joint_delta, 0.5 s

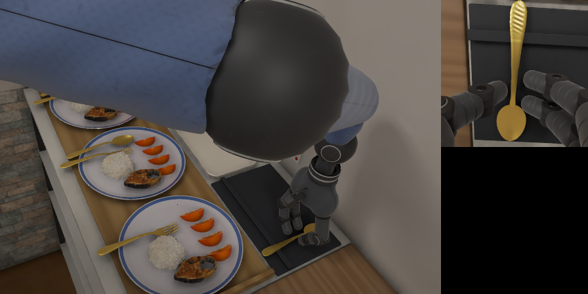R joints 89 75 -119 80 -61 4 34, 623 -789 39, -1 0 -100, 46 89 0, 16, tips 0 -19 176, 15 19 177, -15 19 177. Torso joints 867. Base. Camera -2 -874 771, 67 34 -66, 54 -84 12

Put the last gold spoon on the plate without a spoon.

R492493487493523504505486t500509497i500492499m500493499 T501 B500500500
